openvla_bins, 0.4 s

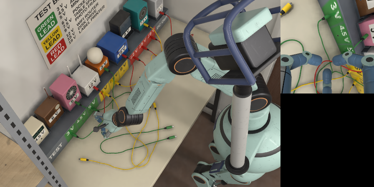R -161 130 1619, -49 19 85, 4 -97 24, 22, tips 0 -19 133, 16 10 133, -17 9 132. Base. Camera 1541, -7 -53 -84

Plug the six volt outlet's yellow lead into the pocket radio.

103 188 101 124 124 111 41 128 128 128 128 128 128 128 128 128 128 128 128
